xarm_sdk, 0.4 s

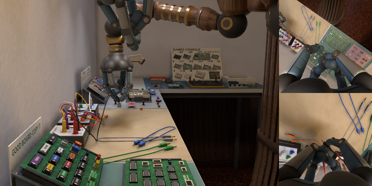R 588 -109 130, -3 8 -100, 48 87 6, 0, tips 0 20 148, 16 0 179, 0 -24 107, -9 0 174. L 542 365 366, -23 -29 -93, -95 25 15, 0, tips 0 -20 150, 20 0 179, 0 24 108, -20 0 179. Base. Camera 581 1174 383, -6 -98 -18, -100 6 0
right.set_servo_cartesian([587.9, -109.4, 129.8, 176.7, -3.9, 151.3])
right.set_gripper_position(0)
right.move_thumb(0.0, 20.2, 147.9)
right.move_index(15.9, 0.0, 178.8)
right.move_middle(0.0, -24.1, 107.0)
right.move_ring(-9.4, 0.3, 173.6)
left.set_servo_cartesian([541.9, 364.6, 365.8, 170.6, -19.7, -101.7])
left.set_gripper_position(0)
left.move_thumb(0.0, -19.6, 150.4)
left.move_index(19.5, -0.4, 179.0)
left.move_middle(0.0, 23.8, 107.7)
left.move_ring(-19.8, 0.0, 178.9)
base.move(0.0, 0.0, 0.0)

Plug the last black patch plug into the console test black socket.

right.set_servo_cartesian([616.0, -112.9, 147.7, 162.1, -5.1, 143.6])
right.move_thumb(0.0, 25.8, 141.3)
right.move_index(-3.9, -0.3, 166.7)
right.move_middle(0.0, -25.9, 112.9)
right.move_ring(9.3, -0.2, 160.0)
left.set_servo_cartesian([541.6, 364.7, 365.9, 170.6, -19.7, -101.7])
left.move_thumb(0.0, -25.6, 141.4)
left.move_index(20.3, -0.3, 179.1)
left.move_middle(0.0, 25.6, 112.9)
left.move_ring(-19.9, -0.3, 178.2)
